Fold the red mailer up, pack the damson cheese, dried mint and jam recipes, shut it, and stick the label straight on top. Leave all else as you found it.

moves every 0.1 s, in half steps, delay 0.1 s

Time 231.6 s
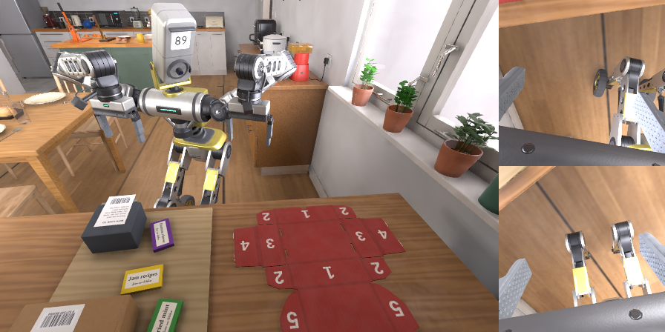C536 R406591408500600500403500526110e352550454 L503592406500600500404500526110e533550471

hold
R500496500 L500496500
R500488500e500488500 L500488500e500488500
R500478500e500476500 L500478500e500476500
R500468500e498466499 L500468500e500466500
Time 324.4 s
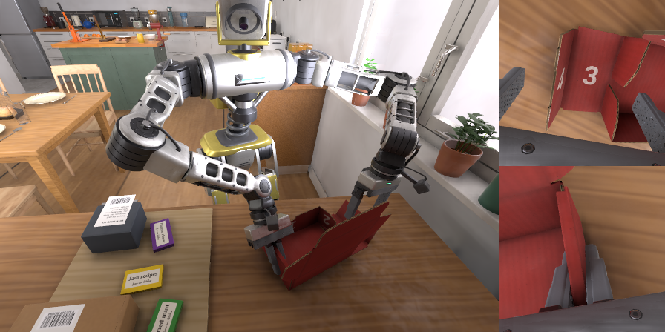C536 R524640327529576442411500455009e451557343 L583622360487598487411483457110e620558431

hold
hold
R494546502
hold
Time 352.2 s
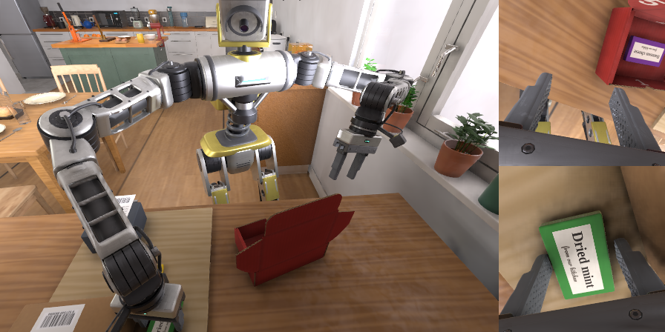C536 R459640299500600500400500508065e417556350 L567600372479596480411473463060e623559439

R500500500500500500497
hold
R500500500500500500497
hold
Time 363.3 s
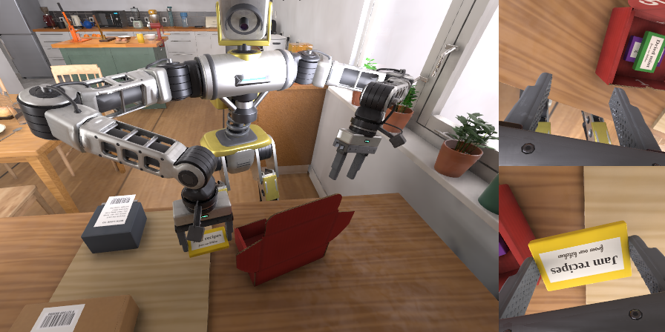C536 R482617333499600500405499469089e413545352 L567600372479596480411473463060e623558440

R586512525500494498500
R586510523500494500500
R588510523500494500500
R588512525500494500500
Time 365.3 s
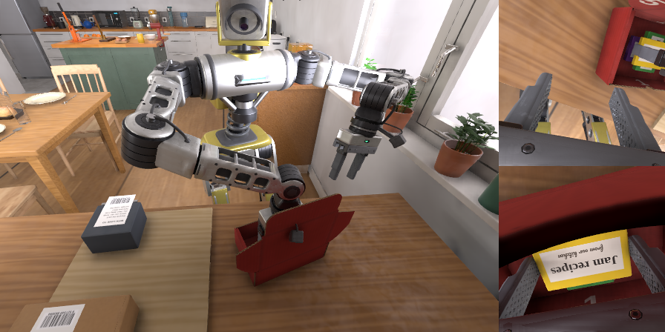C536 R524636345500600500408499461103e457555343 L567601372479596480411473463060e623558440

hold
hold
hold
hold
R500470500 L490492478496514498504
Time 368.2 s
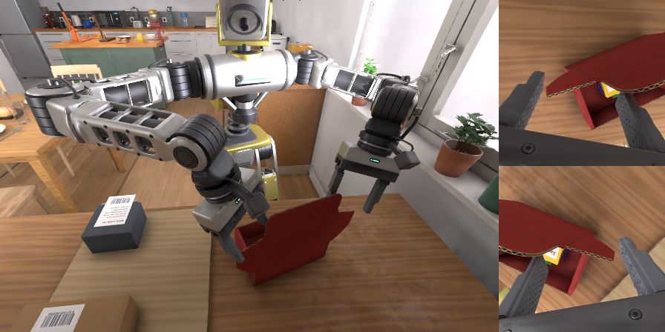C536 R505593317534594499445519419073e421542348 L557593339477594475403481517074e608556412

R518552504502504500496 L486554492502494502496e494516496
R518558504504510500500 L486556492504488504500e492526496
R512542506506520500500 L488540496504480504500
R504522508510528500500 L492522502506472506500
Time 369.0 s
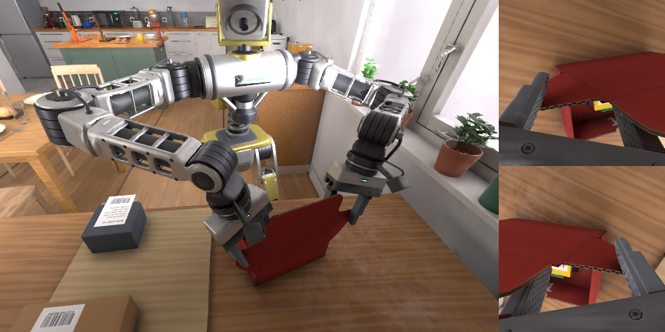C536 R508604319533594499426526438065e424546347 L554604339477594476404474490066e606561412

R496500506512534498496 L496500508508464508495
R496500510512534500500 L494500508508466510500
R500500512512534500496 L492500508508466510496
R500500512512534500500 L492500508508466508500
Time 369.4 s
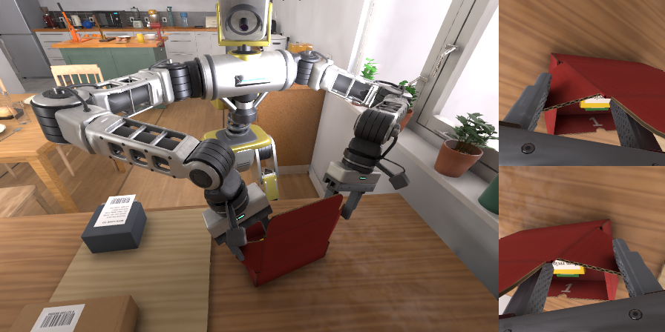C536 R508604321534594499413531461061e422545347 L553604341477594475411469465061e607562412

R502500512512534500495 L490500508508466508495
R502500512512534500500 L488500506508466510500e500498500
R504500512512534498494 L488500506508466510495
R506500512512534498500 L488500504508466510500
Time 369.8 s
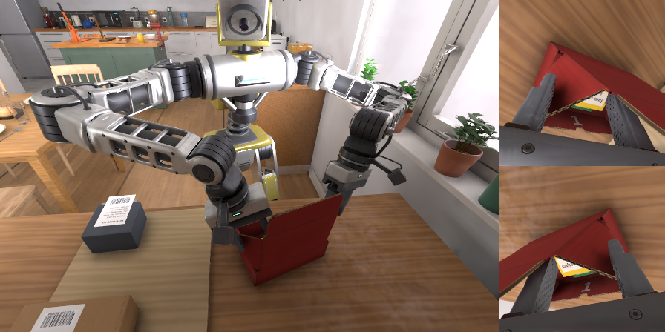C536 R508604324533594499406533487052e422545348 L551604342477594475425467442052e607563413

R508500510512534500494 L488498502508466510494
R510500508514534500500 L486498500508466510500
R510498508514534498494 L488498498508466508494
R508498508512534498500e508490498 L488500498508466508500
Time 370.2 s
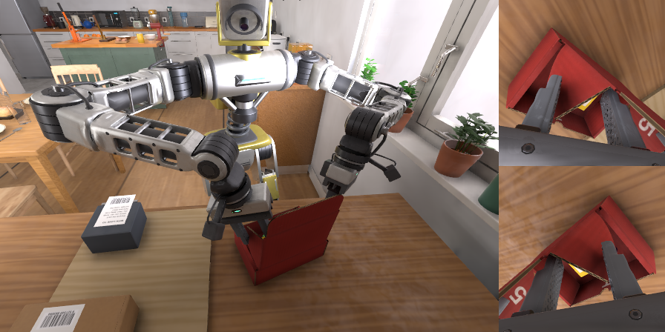C536 R509604326533594499407533514040e422544347 L549604343477594475445466424041e606563412

R508498506512534498495 L490500498508466510495
R510498504512534498500 L492500496508466510500
R510500502512534500495 L492500496508466510495
R508500502512532500500 L492500496508466510500
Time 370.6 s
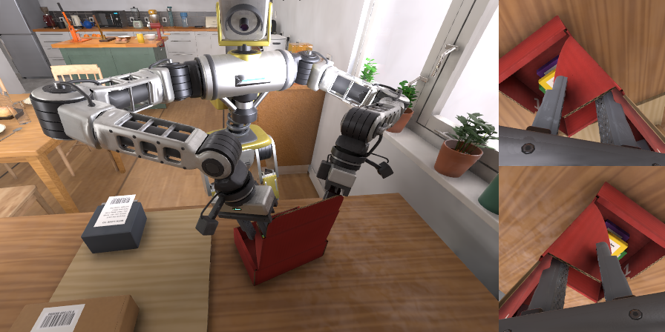C536 R511604327534594499414531540030e423543347 L547604342477594475469469410031e605564411

R506500502510528500503 L494498496508470508503
R500496502502506500500 L500496500502494500500
R494494502494480500504 L504494506494520494503e508486504
R490492502488468498500 L506492510492532492500
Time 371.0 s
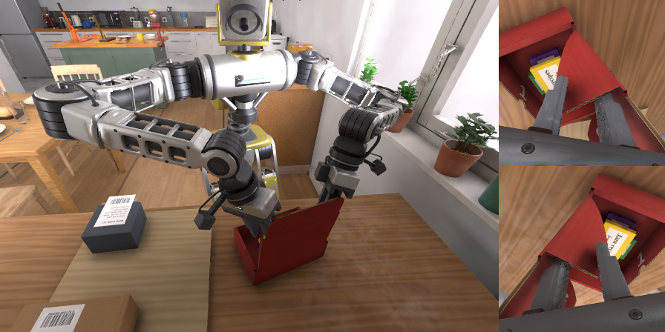C536 R512604327533594499421528555028e425543347 L546604342478594476486472405029e604565410

R488492502488466500503 L506492510492534492503
R488492502488466500500 L506492510492534492500
R488490500488466500506 L508490510492534492506
R482482498488466500500 L514480510492534492500
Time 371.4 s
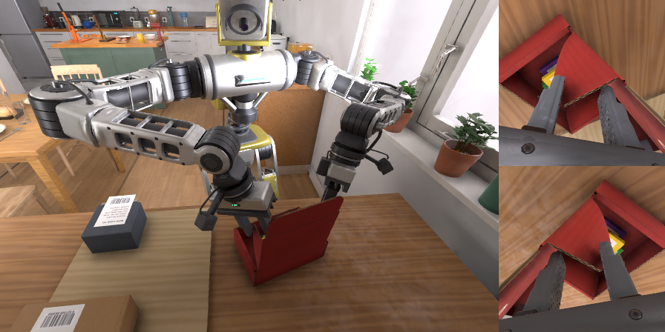C536 R510602328534594499411532532036e422543348 L547602344478594475461468413036e606563411

R476472496488468500506 L520472512492534492506
R474466494488468500500 L524466514492534492500
R468466490490468502503 L530466516492532492504
R454474480492476502500 L546476518494524494500
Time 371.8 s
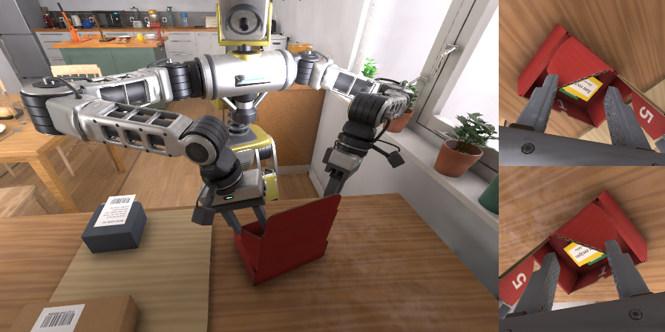C536 R505597327534594499406534506048e417542350 L551597346477594475439466429048e609560414

R446486472496488500500 L556486520498512496500
R462496476506506500500e480496512 L544496510506494504500
R486502480516520502500 L524502496514480512500
R504506482522526502500 L510506486516472514500
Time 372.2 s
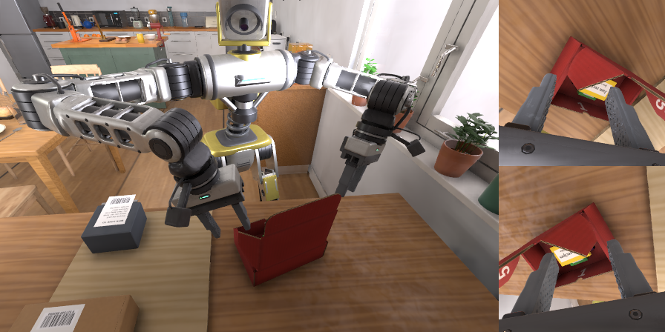C536 R495593322534594500406534497051e412542353 L561593350476594476432466435052e614559421

R510508486522528502503 L504506482516472514503
R512506488522530502500 L500506484516472514500
R512506488522528502503 L502506484516472514500
R512512488520526500500 L500512482516472512500
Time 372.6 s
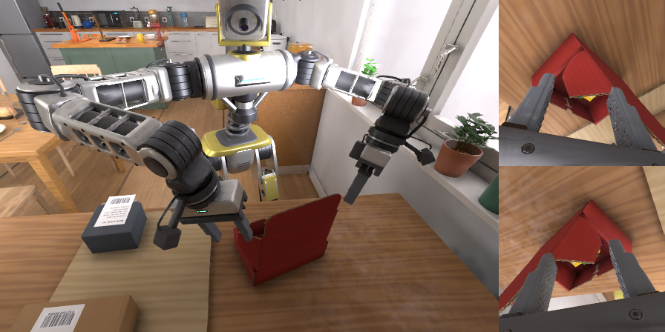C536 R497594319533594509407531521054e416542350 L562594347470594482451469419055e612560418

R514520492516524500500 L494522482514476510500
R516534498510514500500 L488534488508486506500e492508492
R518540504 L484542492
R512530506 L490528496
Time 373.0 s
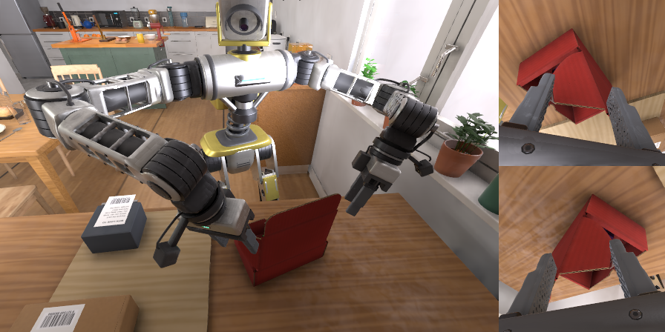C536 R500599317535593515412527539055e420544348 L561599343466593486467474409055e610561415

hold
hold
L500500500
R500500500500502500500 L498502500500500502503
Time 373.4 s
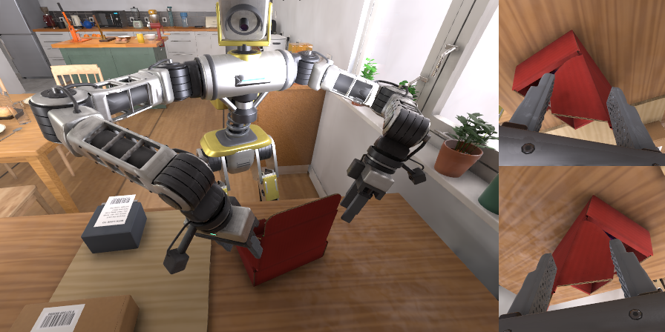C536 R502602318535593515412527539055e421545348 L560603343466593486467474409055e609563415

R502508504506506498500 L492508500502494506500
R504514508510512496503 L488514502504488510500
R504518510512514496500 L484518504506484512500
R506518510514516496500 L482518504506482512500
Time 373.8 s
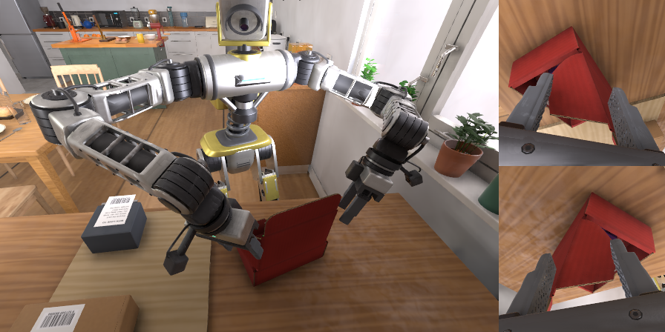C536 R502604319537592517414526544058e421546348 L558604343463592486472474407058e609564416

R512516514516522496500 L480516500508478514500
R520514516518528496496 L476514496510470516497
R522508518520532498500 L472506496512468518500
R524500518522532498495 L470500496512468518500
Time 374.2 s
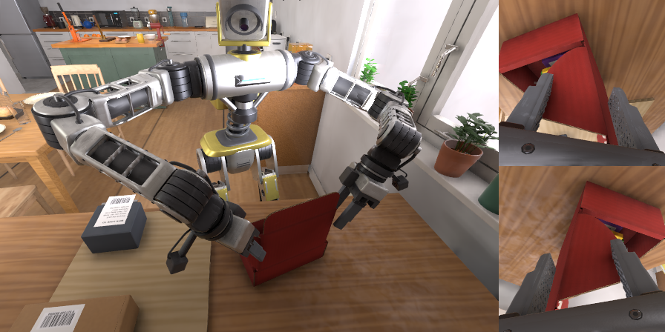C536 R505608322542588521424522561054e421549348 L554608343456588484492478403058e609568417

R526490516522532498500e504494498 L472490492514468516495e496508500
R528484512520532500490e508490496 L472486490516468514485e492498490
R524484504518530502500e512488496 L480484486516470512500
R520488498516528504485e510494496 L486488486514472508485
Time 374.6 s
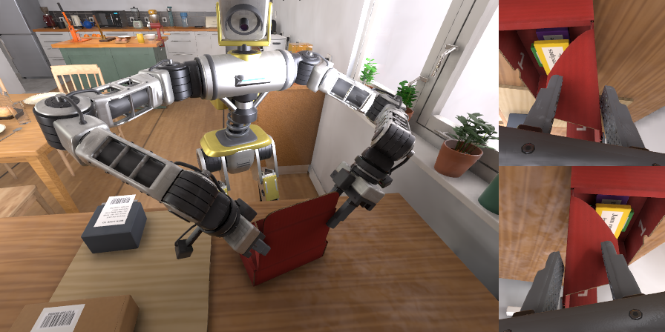C536 R510606325548585524441511580039e422548348 L548606341450584481518489402040e607570416

R514494492514526506500e512494496 L496494486514474506500
R508498488514522506486 L502498486514478506490
R504500486510516504500 L506500486510486504490
R502500488 L508500488504492500495
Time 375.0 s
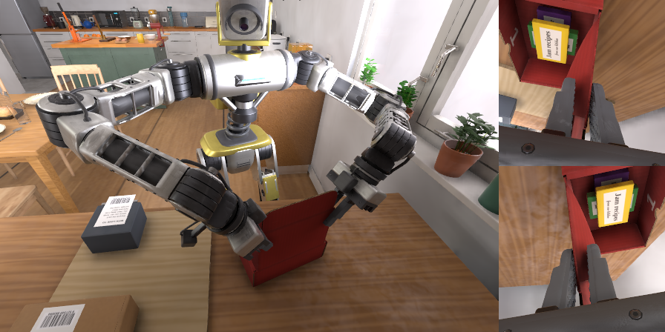C536 R513605324549584524457499590011e424547347 L547605338449584481536501407016e606569413

R500500494 L506500494
hold
R498500498500502500500
R498500498500502500494 L502500500500500500495
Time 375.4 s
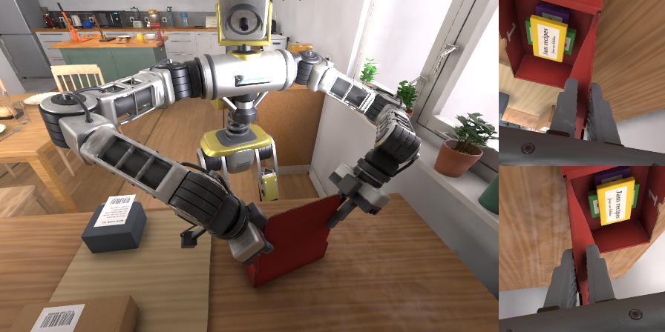C536 R513605322549584524460497592011e425547346 L547605337449584481540503408011e605568412

hold
hold
R500500498
R500500500498502500500 L500500502498500500500
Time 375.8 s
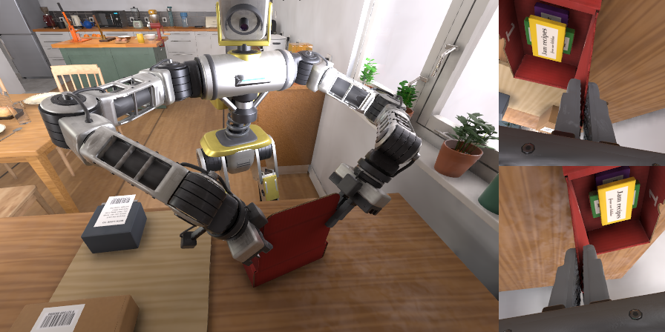C536 R513605322549584524460497592005e425547346 L548605337449584481539503408006e605568412

R496502510484502494507 L496502512486500494500
R490504520470502488500 L492502522472498488500
R488506526464502486500 L490504528466498486500
R488506526466500486500 L490506528466500486500
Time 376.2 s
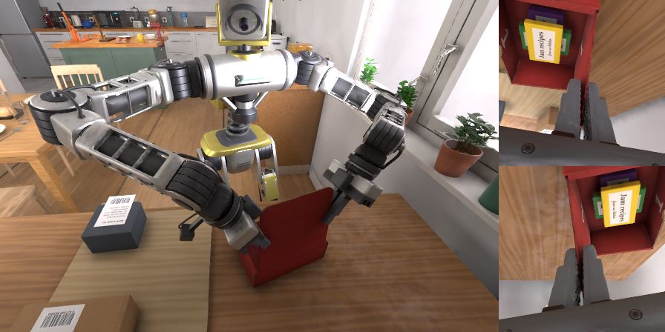C536 R512605325554583512461513591005e420546348 L546605340454583469539487409006e608569416

R488510524466500486500 L490508528466500486500
R488510524464502486500 L490510526466500486500
R486514524464502484500 L490512526466500486500
R488514524466500484500 L490514526466500486500
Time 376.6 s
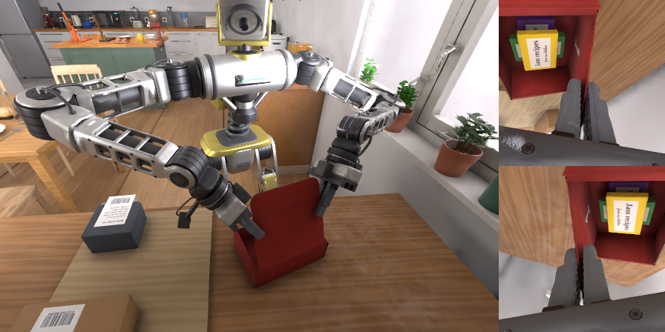C536 R510607331563577491464540584006e409547354 L544607345463577448536460416006e613572425

R488516524466500486500 L490516524466500486500e502542540
R488518522466502486500 L492518524466500486500e492564546
R490520522466502484500 L492520522466500486500e482576552
R492520520468500484500e470558534 L494520520468500486500e476574556
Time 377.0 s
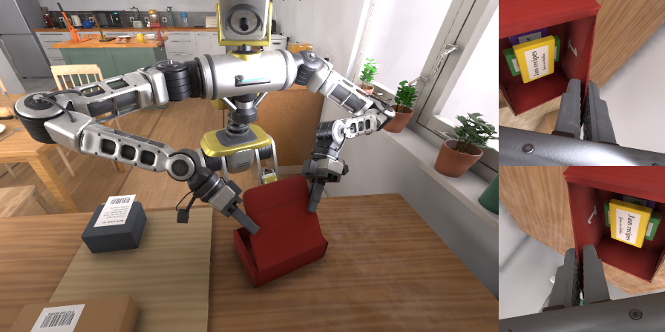C536 R507610336571565472469564570005e401552360 L542610351471564429530436429006e613581434

R494514514476500488500e478550530 L496514512476498490500e480554544
R496510506486500492500e486534520 L498510506486498496500e486532526
R500506504492500496500e492530518 L500506502492500498500e490520518
R502504506492498496500 L498506504492500496500e490518518
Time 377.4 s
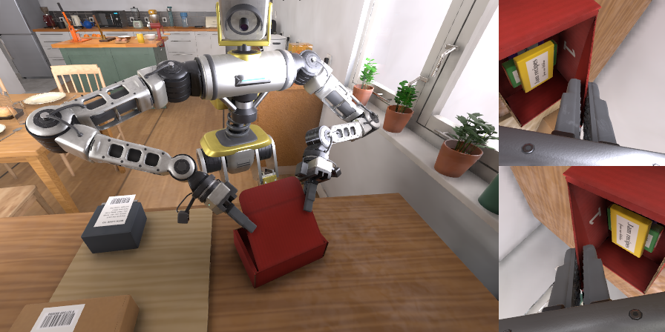C536 R506613338575554463474576559005e396562366 L541613353475554420525424441006e609593443

R500506506492500494500 L498506504490500496500
R500506506492500494500e488564540 L498506504490500498500e488520520
R502504506492500494500e490566544 L496506504492500498500
R500504504492500494500e492562548 L496506504492500498500
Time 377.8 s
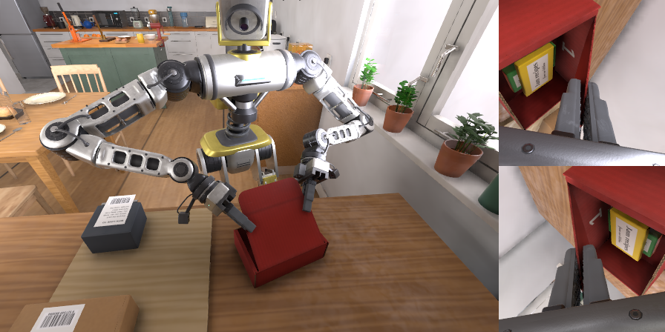C536 R506614339577550460476581554005e394571372 L541614354477550416523419446006e607597447

R500506506488500492500e496570560 L496508504488500496500e482526526
R500510506484500492500e499576572 L496512506484500494500e474534538
R498512508484500492500e505574578 L496514506484500494500e472534540
R498512506484500492500e509564578 L496514506484500494500e472530540
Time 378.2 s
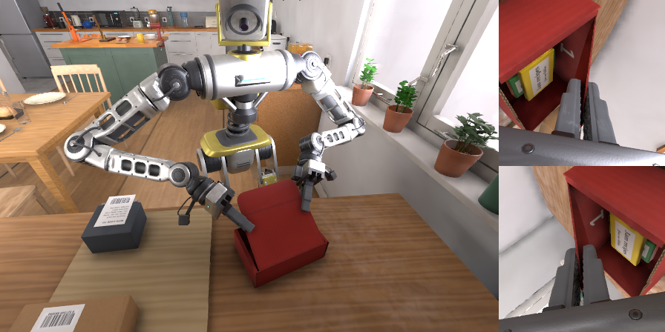C536 R505616340578543455479586546005e393586384 L540616355479542412519413454006e604602453

R498510504488500492500e508542554 L496510504488500496500e480522528
Re504516522 L498504502
hold
hold
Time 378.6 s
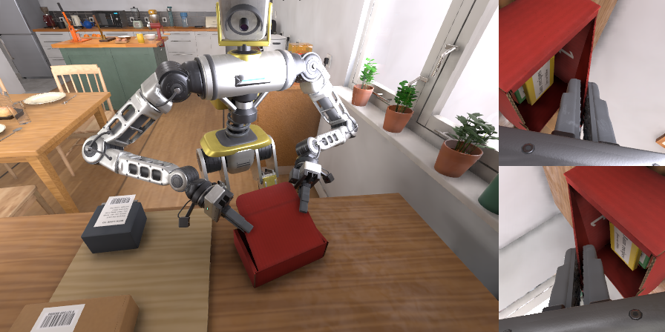C536 R505618341580537452482590540005e394594395 L540618356480537409517410460006e600606458

L502502500500498502510
L504504502500498502518e490508514
L510504510e490508528
L516500520500500500504e496502538
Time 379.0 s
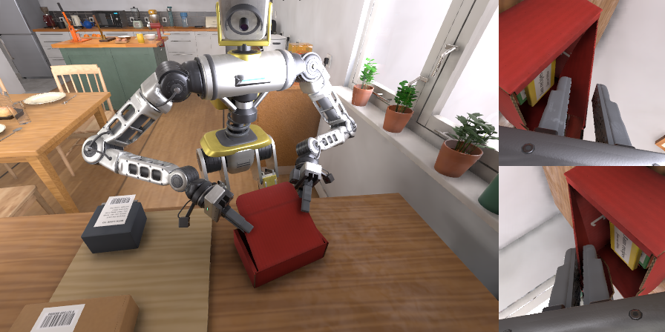C536 R505617341580537452482590540005e394594395 L540618356480537409518410459024e599607459

L526494532e510490544
L530490534502500502505e520480544
L526482514512502510500
L518476490524504520504
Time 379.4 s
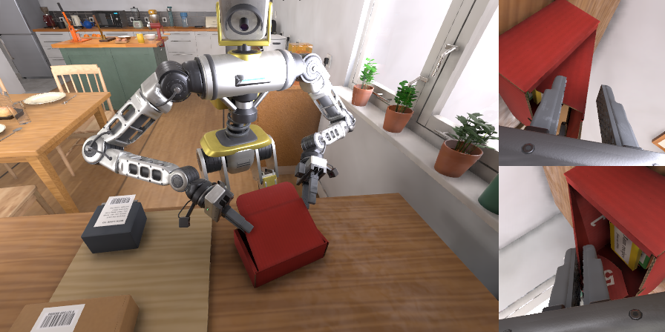C536 R505617341580537452482590540005e395594395 L546617363479538410519411458033e601605468

L516472478530504524500
L514472480530504526505
L514472480530504526500
L512472480530504524504
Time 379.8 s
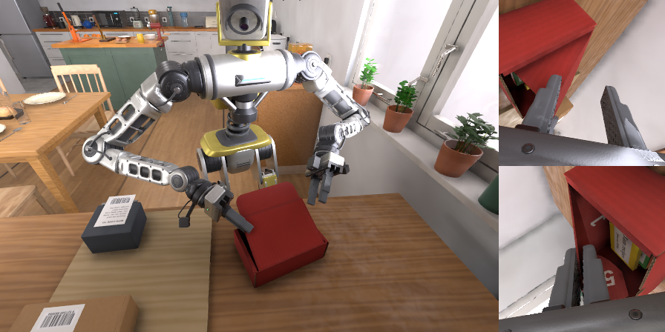C536 R505618341580537452482590540005e395594395 L549611359468552420532427440042e609596459

L508476480530504524500
L504482478532504526506
L494496474532504528500
L484510470530504526505
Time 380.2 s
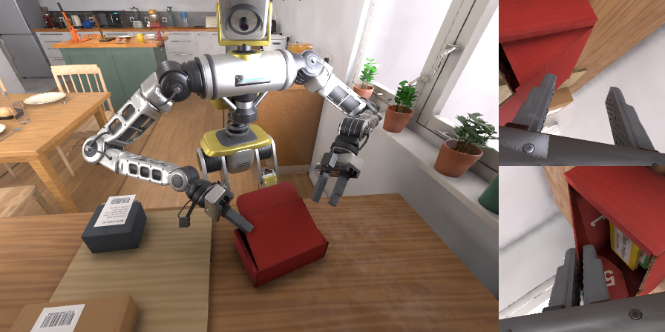C536 R505618341580537452482590540005e395594395 L551606354456561434542450425052e614589450

L478518468530506526500
L478520468530506526505
L480520468530504524500
L480518468530504524506
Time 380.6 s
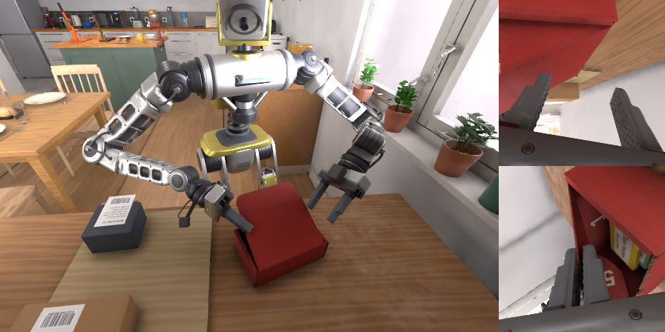C536 R505618341580537452482590540005e395594395 L547610347441564451546477414062e610590439

L480518468530504524500
L480518470530502524504
L476520472530502524500
R500500500500500500510 L474522476528504524500
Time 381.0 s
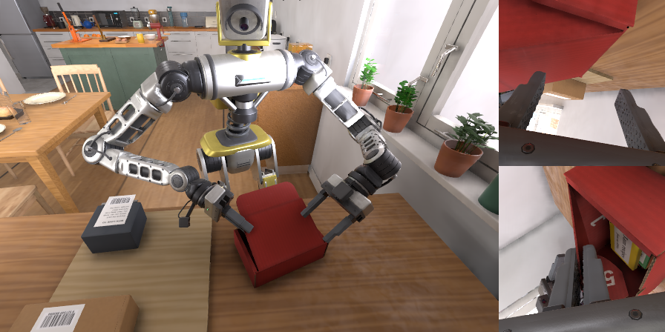C536 R505618341580537452482590540005e395594395 L542614340428561467546506411072e603592428

R496502498500500500509 L472526482526504524500
R492504496500500498510e496500506 L472526486524502522504
R482504498e490496514 L472528490524502520500
R474502502500500500503e484488520 L474524490522504518500
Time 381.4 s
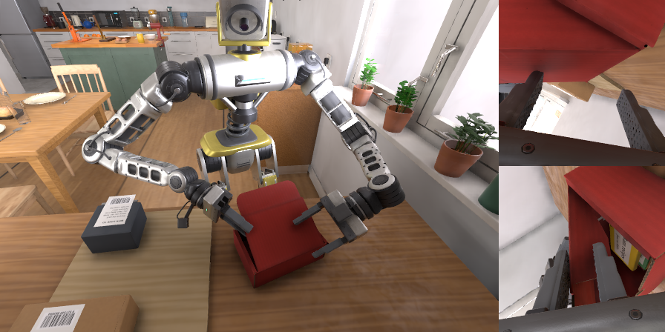C536 R504618341580537452483590540024e394594395 L536619336417552480540531414076e594594419

R460496502e472472524 L484514494514502510500
R454490504500498500505e464456518
R466486506504488510500e464430478 L500508504
R484482508506476518504e473402434 L500510506
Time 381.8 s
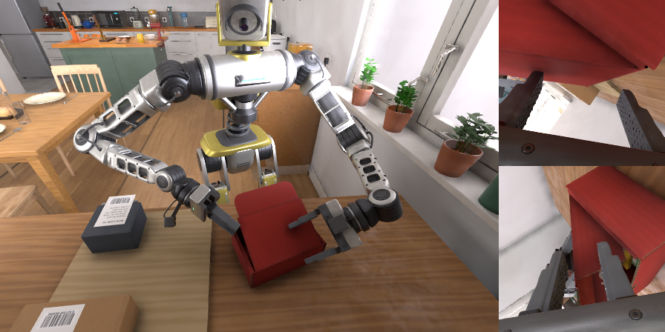C536 R495617342580538454481589540032e388588399 L533622335413548486536541416076e589594414

R492480506508472522500 L498512508
R488482506508472524505 L496512508
R484482504508474526500 L496510510
R484484506510474524504 L496510510
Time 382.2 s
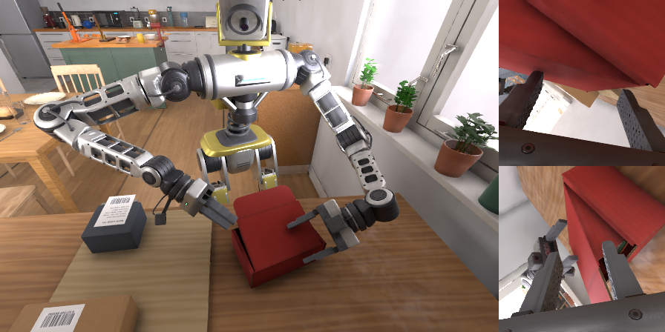C536 R493613343580554473458582538041e384566384 L533624336414548486536541416076e589595416

R492484514510472522500
R498484520510470522503 L498504504
R504486526510470524500 L500502502500500500500
R510490532508472524500
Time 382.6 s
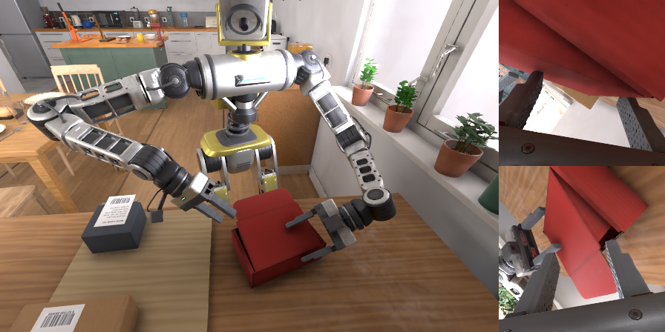C536 R491609346572569493437570533048e386562380 L532624338414548486537540416076e590596417

R516492536508472524500
R516494540508472524505
R516494540510472524500
R514494540510472524500
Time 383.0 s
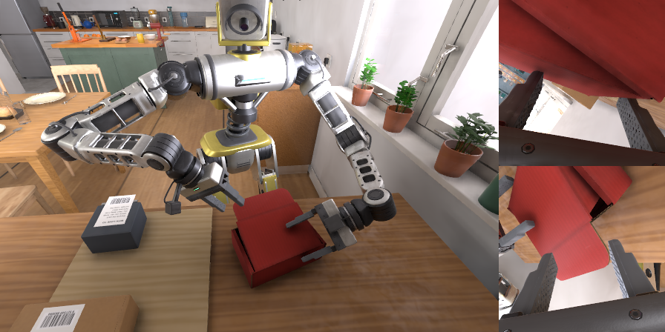C536 R494608354559580511420556521053e393572373 L532624338413548486536541416076e590596417

R514494538508472524500
R514492538508472524505
R514492538508472524500
R514494538508472524500
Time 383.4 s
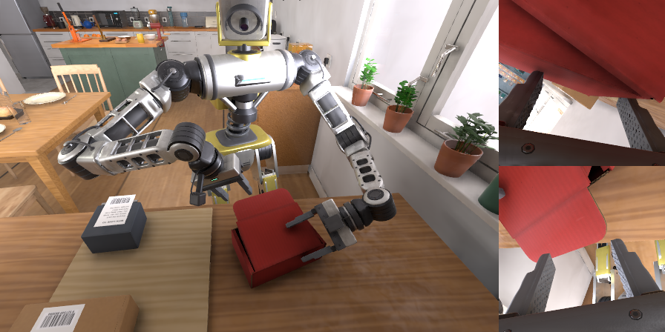C536 R497606362539588527408539506058e407579364 L532624338414548486536541416076e590596417

R516498536508472524500
R520502532510472524500
R524510530510474524500e576494465
R526516528508474524500e572478465
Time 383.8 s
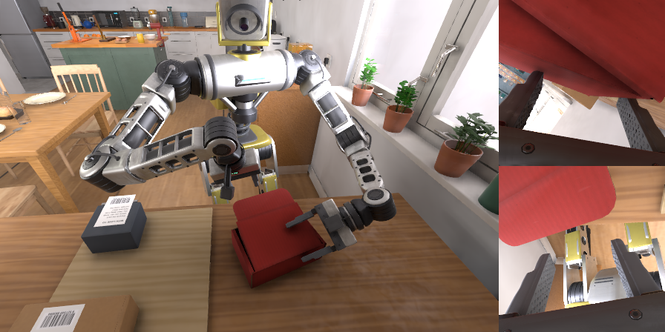C536 R501606370516591539403522487058e423581355 L532624338414548486537541416076e590596417

R528518524508472524500e572470467
R528520522508472522500e576468471
R528524520508474522500e574474479
R526528516508476520500e570480487
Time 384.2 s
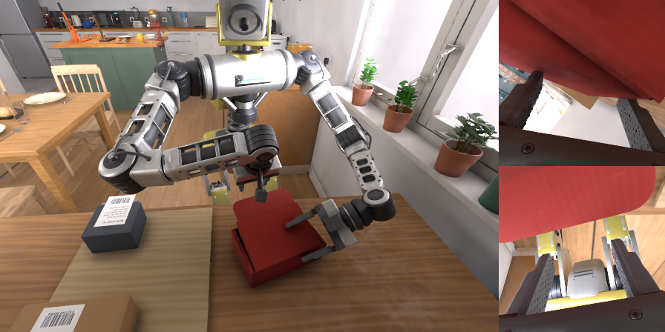C536 R507610375491589545405506468058e439576348 L532625338414548486537541416076e590596417

R518530506504486512500e544482492
R508530498e514484494
R502520496500500500500
hold
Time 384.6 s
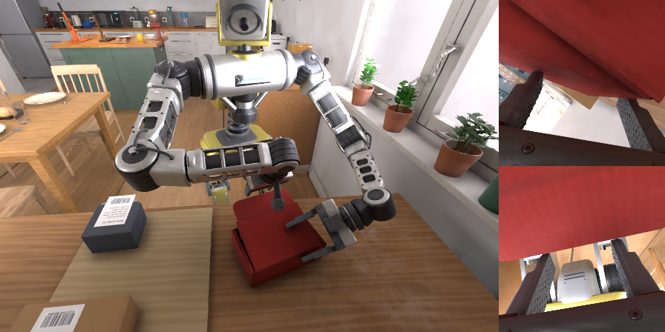C536 R510616376480587546408500460058e449572346 L532625338414548486537541416076e590596417

hold
hold
R496502494
R496506488 L500500500502502500500
R498506490 L500498498512502504500
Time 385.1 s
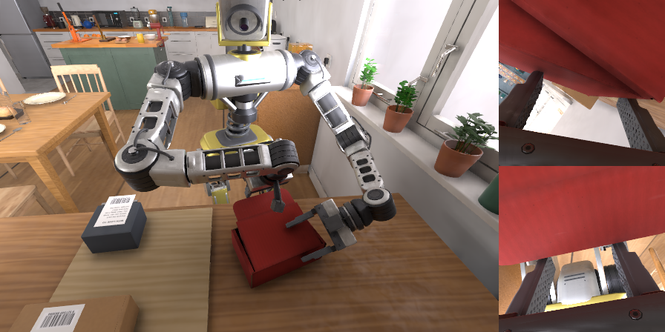C536 R510617376480587546408500460058e449572346 L532624338414548486536541416076e590596417

R500504494 L500494496520500508500
R502508492496502498500 L502492494522500510500
R506512486492502496500 L502494496520500510500
R508514480484502492500 L500494498518502508500
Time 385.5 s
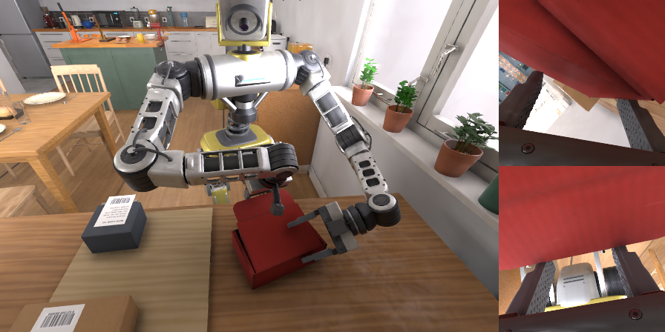C536 R510618374480587546408500460058e448572346 L533624337412546491534550421076e587594413

R512514474476502490500 L496496500516502506500
R514516468470502488500 L494496504514502506500
R516516460466504486500 L492498508512504506500
R518516454464504486500 L488498512510506506500
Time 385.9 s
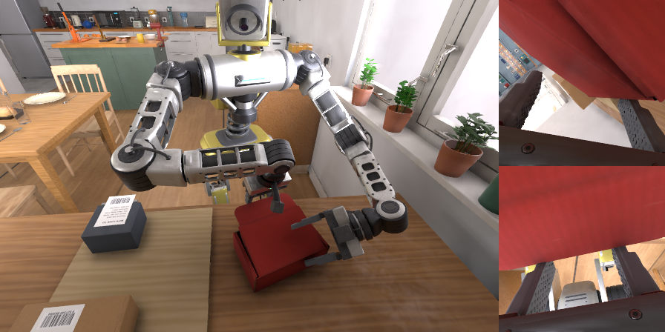C536 R511621372485593533409500459058e447571345 L534623335410543494533561428078e585592410

R520514452464506484500
R516514464468504486500
R516512466468502486500
R516510464468502486500
